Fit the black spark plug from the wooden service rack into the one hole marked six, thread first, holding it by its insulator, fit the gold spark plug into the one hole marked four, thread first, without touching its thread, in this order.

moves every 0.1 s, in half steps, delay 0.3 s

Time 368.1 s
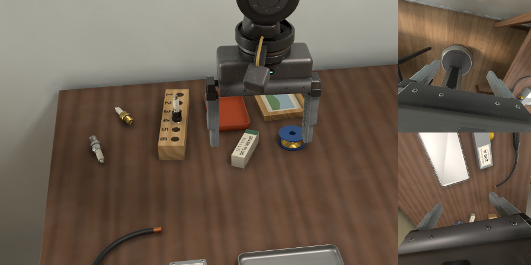C535 R520631421500600500400500494110e490528376 L342613450500600500600500505110e288510446

hold
R500500503
R501506511504498498500
R500518527507494495500
R500532545512490492500
R500542567518488489500
R497548588525486487500
R491552607530486484500
R484552624537486482500
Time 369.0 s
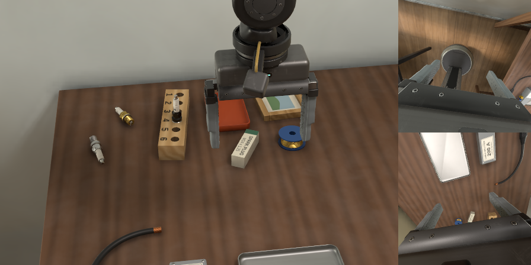C535 R520636428504600506401504490110e492534378 L342613450500600500600500505110e288510445

R478546640544490480500
R469538654548496478500
R461526657553502480500
R454512656557510481500
R452498646558520482500
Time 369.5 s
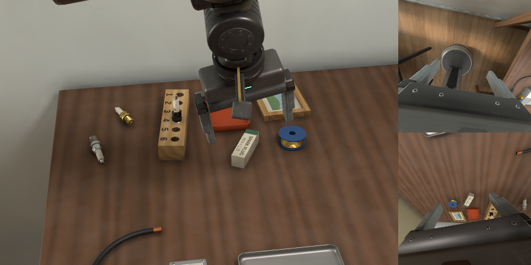C535 R517649459516591537404524483110e495553383 L342613450500600500600500505110e288510445

R452486628557530486500
R455478606555540492500e475616534
R458476578549548498500e467618532
R462484549543558506500e457618534
R464484532536564513500e447614542
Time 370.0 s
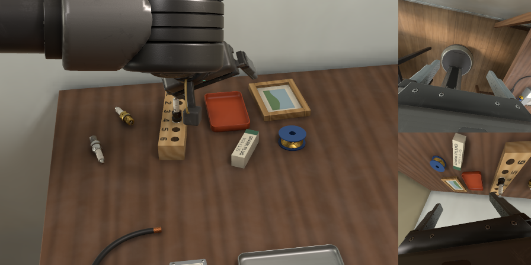C535 R506650496538561569409539514110e493580392 L342613450500600500600500505110e288510445

R469484520528566522500e438608547
R474478517519562530500e431598551
R482480511509556532500e428582554
R483486504504552535500 L498500499
R481498494500544537500
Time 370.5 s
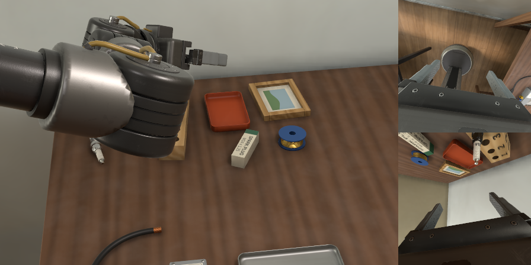C535 R497645506567547558429518568110e479609402 L342613450500600500600500505110e288510445

R476508487494538537500
R470516482492534536500
R466520481489528533500
R465522480489522530500
R466522481490518526500
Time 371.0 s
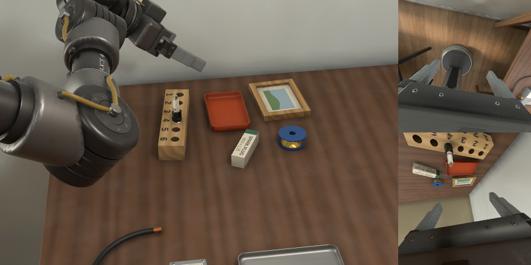C535 R492644506566569529459500591110e460624415 L342613450500600500600500505110e288510445

R471518485492514522500
R478514489494508516500
R485508492496504510500e478508510
hold
hold
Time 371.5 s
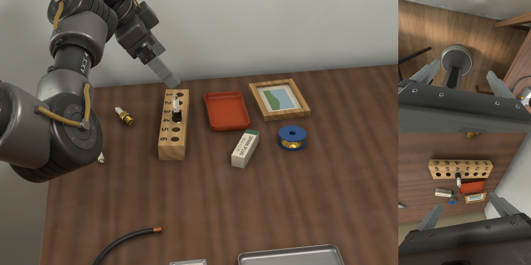C535 R484650501551585513476500597110e450628421 L342613450500600500600500505110e288510445

hold
R503506500500500500492
R506514500500500500472
R508526499
R513538498500500500460
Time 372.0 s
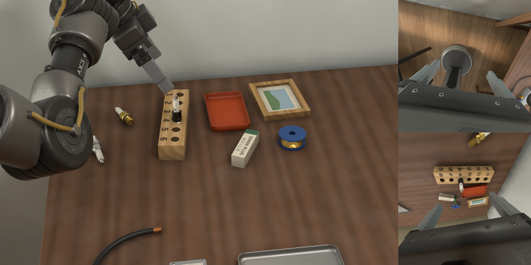C535 R483650501549587512477500597110e449629421 L342613450500600500600500505110e288510446

R515548498500500500473
R517550499500500500467
R516548500
R514542499500500500486
R511532499
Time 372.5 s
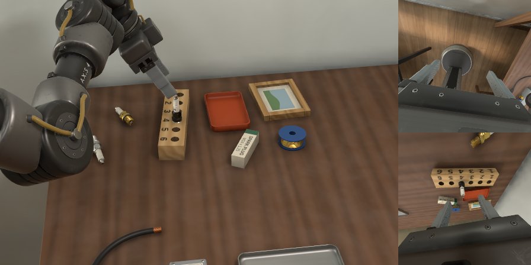C535 R486660501549587511477500597049e449630419 L342613450500600500600500505110e288510446

R506518500
R503508500
hold
R498500499
R498500499500500500472
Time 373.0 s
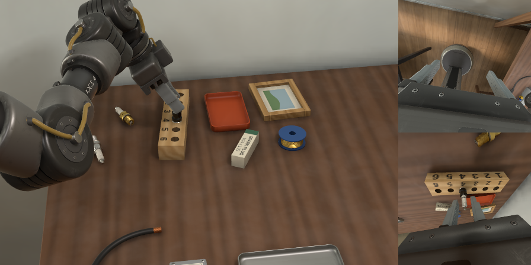C535 R489668501549587511477500597028e449631418 L342613450500600500600500505110e288510446

hold
hold
hold
hold
hold
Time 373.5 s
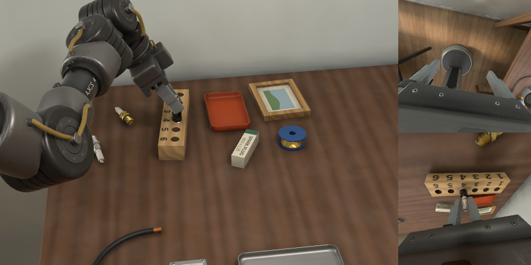C535 R489668500548587511477500597010e449631418 L342613450500600500600500505110e288510446

R500494500
R500488500
R500476500
R500468500
R498464496
R499464489
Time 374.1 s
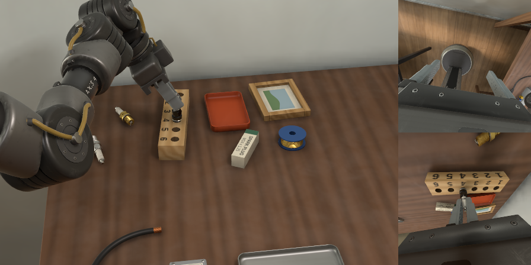C535 R489666501548587511477500597009e449630419 L342613450500600500600500505110e288510446

R498472472
R499482456
R499496443
R500504442
R500512455
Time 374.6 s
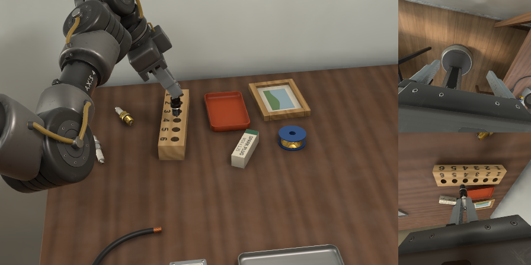C535 R488658495548587512477500597009e450632415 L342613450500600500600500505110e288510446

R500514473
R499514489
R498512496
hold
hold
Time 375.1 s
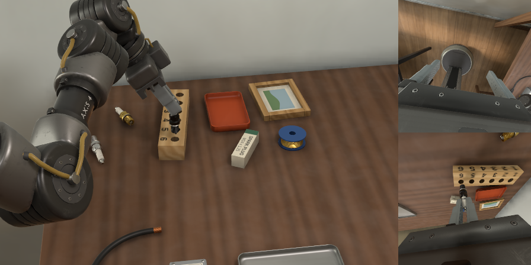C535 R488661486548587511477500597009e450636406 L342613450500600500600500505110e288510446

hold
R500502500
R500506500
R500510500
R500508500
R500508500
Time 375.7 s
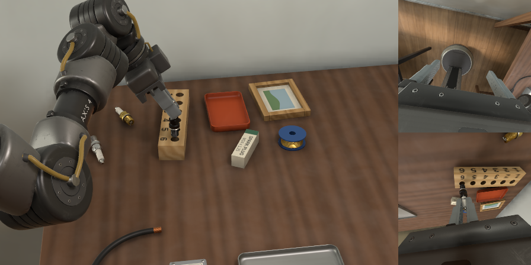C535 R488662486548587511477500597009e449637406 L342613450500600500600500505110e288510446

R500506500
R500508500
R500510500
R500514500
R500512500
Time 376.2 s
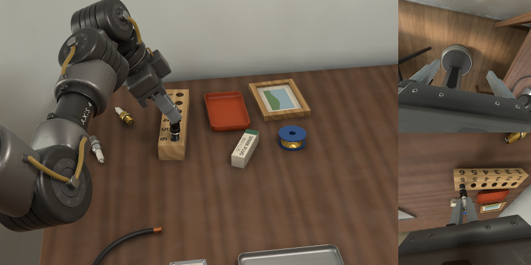C535 R488664486548587511477500597009e449637405 L342613450500600500600500505110e288510446

R500510500
R498510499
R498508499
R498506499
hold
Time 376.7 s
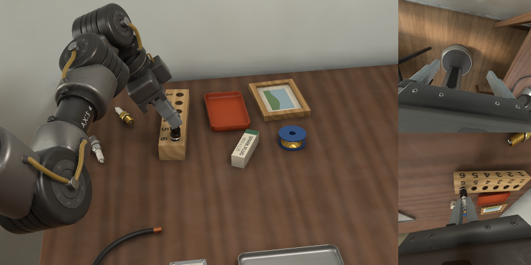C535 R488668486548587511477500597009e449637405 L342613450500600500600500505110e288510446

R500502500
hold
hold
R500502500500500500524
hold
hold
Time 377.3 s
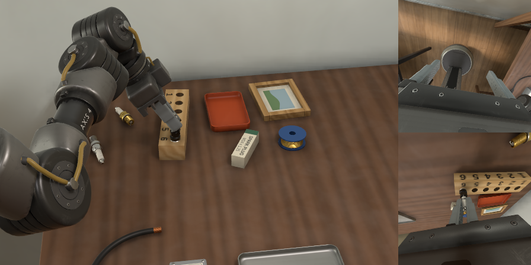C535 R488668486549587511477500597009e449637404 L342613450500600500600500505110e288510446

hold
hold
hold
R498496499
R497488500
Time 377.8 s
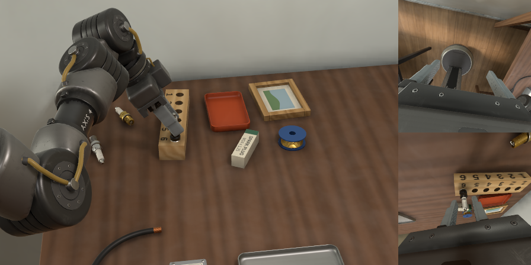C535 R488669486549587511477500597033e449637404 L342613450500600500600500505110e288510446

R496474499
R491458498502502501500
R485450502502508504500
R478452513505518510500
R469462526508534515504
R460480539513552522500
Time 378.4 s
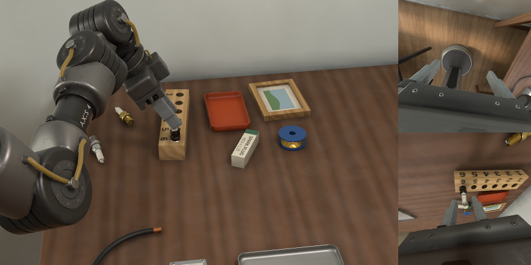C535 R487662485548587511478499598033e449637406 L342613450500600500600500505110e288510446

R454490553514566526506
R450496557512572529500
R449496559509576526500
R447496557506578524500
R451496556503576521504
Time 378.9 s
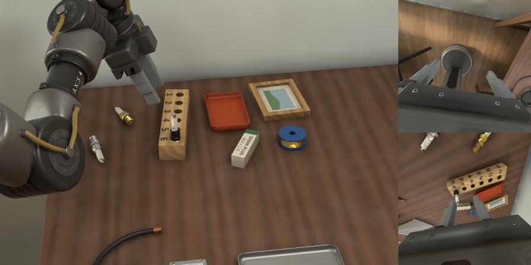C535 R478656495535594503521489597039e444630424 L342613450500600500600500505110e288510446

R454498553500570518500
R462496544498560514500
R471496530499542510500
R484498518500524506500
R492500506502510501500
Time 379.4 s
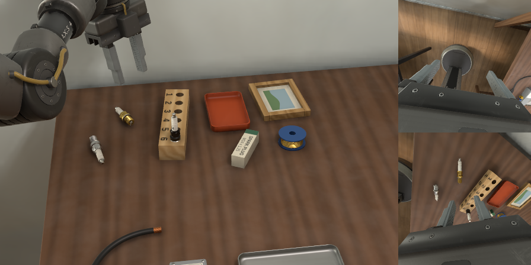C535 R465655509513599489578497562043e436615445 L342613450500600500600500505110e288510446

hold
R500498500500500500500
hold
R500500500
hold
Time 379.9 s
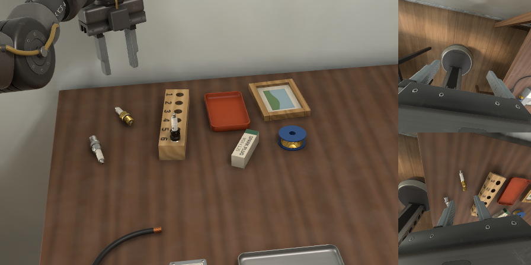C535 R462655512508599487587500549043e434612448 L342613450500600500600500505110e288510446

R500508500e500512497 L500508500e500508500
R500522500e500528497 L500522500e500524500
R500540500e501540498 L500540500e500540500
R500550500e500546500 L500550500e502548501
R500554500e498546499 L500554500e502552504
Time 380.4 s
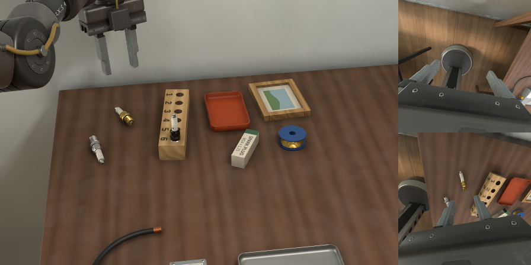C535 R462656512507599487587500549043e434614448 L342614450500600500600500506110e288512446

R500550500e498544499 L500550500e500548503
R500544500e500544500 L498544499e500544500
R500540500e500544500 L498542499e498542499
R500534500e503542500 L500536500e498538496
R500520500e503532500 L500520500e497526495
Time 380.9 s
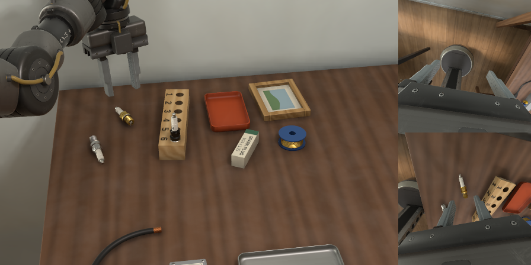C535 R462669513507599487587500549043e433626448 L342627450500600500600500506110e288525446

Re503516500 L500506500
hold
hold
hold
hold
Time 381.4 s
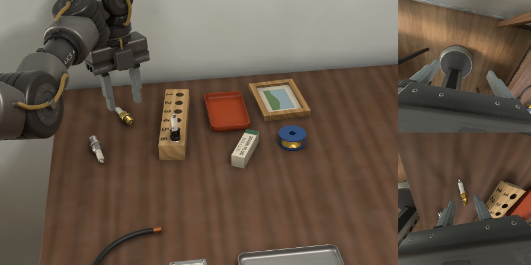C535 R462675513507599487587500549043e434632448 L342633450500600500600500505110e288530445

R500506500
R497510500500500500494
R496518502
R496526505500498500491
R496530505
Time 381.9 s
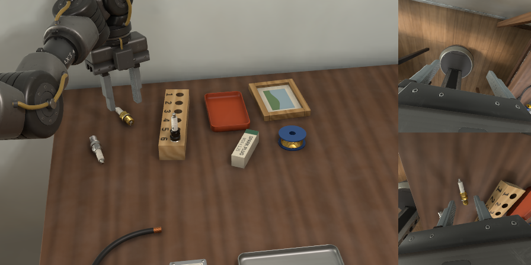C535 R462676513507599487587500549043e434633448 L342633450500600500600500505110e288530446

R496528505
R497522503
R497514503
hold
R499500502501500498497
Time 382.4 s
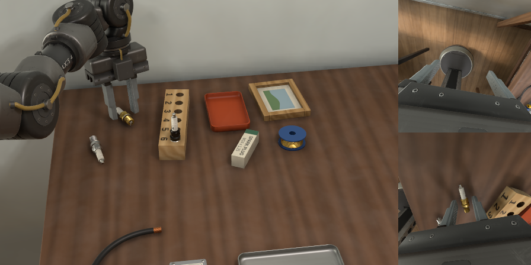C535 R461682514507599487587500550034e432633448 L342633450500600500600500505110e288530446

R500500500501500498466
R500500500500500500500
hold
hold
hold
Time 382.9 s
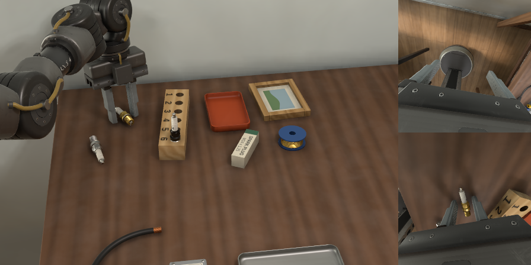C535 R461683514508599487587500550027e431633448 L342633450500600500600500505110e288530446

hold
R501494498
R501486496
R502476494504502498500
R502470494508508497500
R508470497517516496500
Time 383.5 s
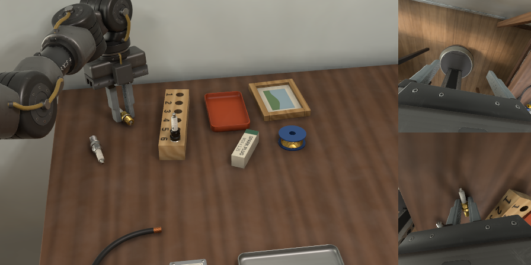C535 R461683514508599487587500550017e432633448 L342633450500600500600500505110e288530446

R513474501528524495500
R517480505537532495500
R520482507541536496500
R522482508544538499500
R522484506545536500500
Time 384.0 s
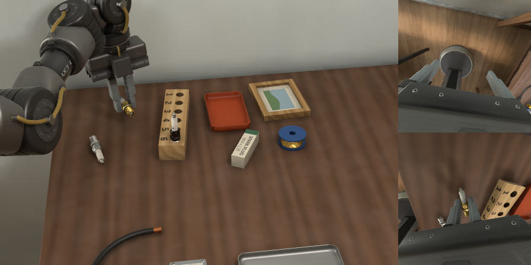C535 R463676513510599502592490537017e434641441 L342633450500600500600500505110e288530446

R519484506544534504500
R520482504544534507500
R520482504547534510500
R522482506548534512500
R520482504546532514500
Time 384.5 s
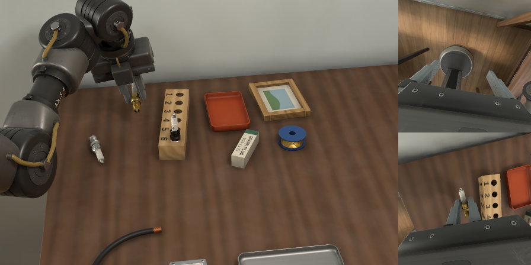C535 R469671515515592536599484500017e428651433 L342633450500600500600500506110e288530446

R520480504545530515500
R520484502543528514500
R518488500539528513500
R514492496527530505500
R514492493517534496500
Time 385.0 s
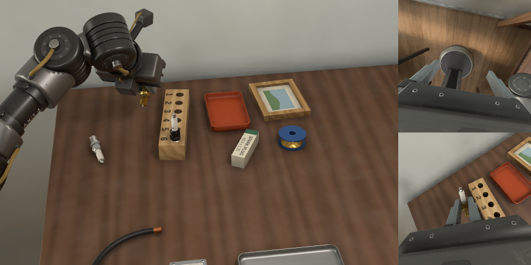C535 R475667516519572566595504469017e403650440 L342633450500600500600500505110e288530446

R515494489506536490500
R513492488502538486500
R512494489499538483500
R512494489499538483500e468502491
R511494488500540482500
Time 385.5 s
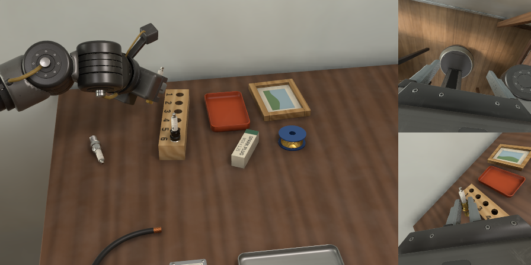C535 R479665513540560570582511444017e388645444 L342633450500600500600500505110e288530446

R512494486500538482500
R511494488502538480500
R512494486503538481500
R511494488503538481500
R512494486504538480500
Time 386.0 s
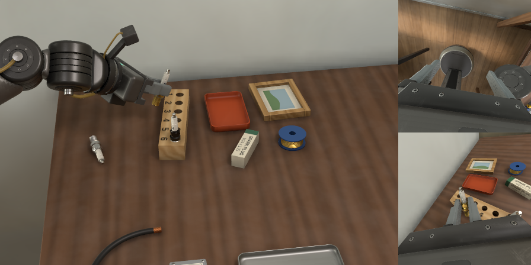C535 R483664509570551550559500419017e380644443 L342633450500600500600500505110e288530446

R512494486503536479500
R510496485503536479500
R512496484504538477500
R510496485506536478500
R510494485506536478500
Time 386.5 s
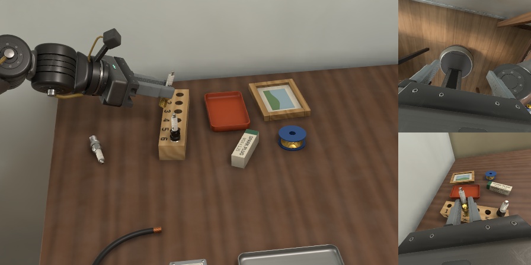C535 R486663506590536525528494404017e379641445 L342633450500600500600500505110e288530446

R512496484505536476500
R510498485505532476500
R509500487503528479500
R506504490503522484500
R504510493502514489500
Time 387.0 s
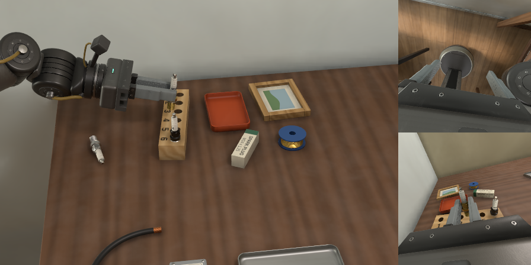C535 R488662502599515495495497400017e389634453 L342633450500600500600500505110e288530446

R501512496502506494500
R500510500501502498500
R500504500
R500502500
hold
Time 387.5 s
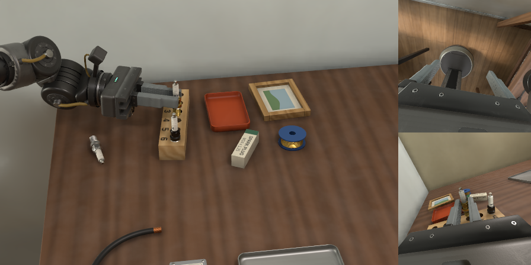C535 R490664500598505482481500402017e398629457 L342633450500600500600500505110e288530446

hold
hold
R498502499
R498506499e494502500
R498508499e496502499
R500508500e497500500
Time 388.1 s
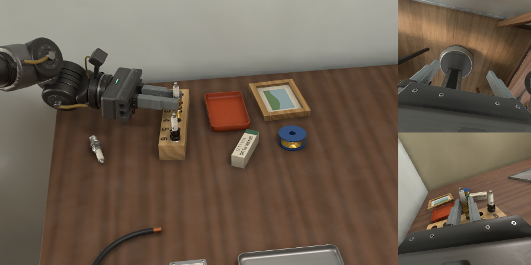C535 R490665500598505481481500402017e398629457 L342633450500600500600500505110e288530446

R500508500
R500508500
R500508500
R500508500
R498510499
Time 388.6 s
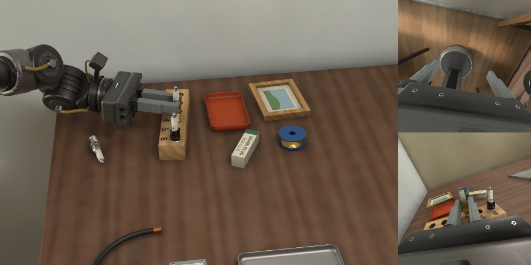C535 R489667500598505481481500402017e398629457 L342633450500600500600500505110e288530446

R500512500
R500512500
R500510500
R500508500
R500506500
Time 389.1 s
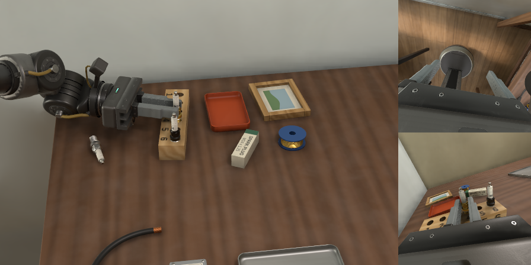C535 R489670500598505481481500402017e400629456 L342633450500600500600500505110e288530446

hold
hold
R500502500499500502517
hold
hold
hold
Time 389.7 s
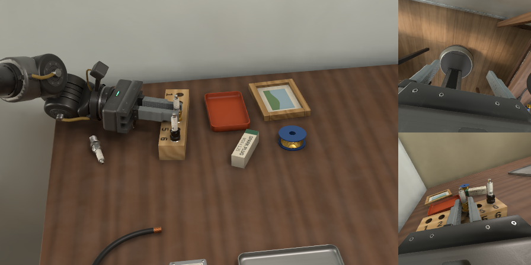C535 R490671500598505481481500402017e402629456 L342633450500600500600500505110e288530446

hold
hold
hold
Re511498502
Re526494504
Re537490506
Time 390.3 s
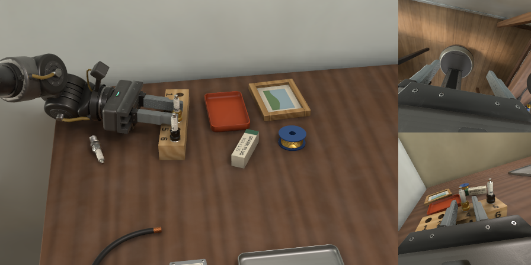C535 R489672500598505481481500402034e402629456 L342633450500600500600500505110e288530446

R501500498e543486506
Re549482505
Re553480504
Re551482502
R498492499e519490503
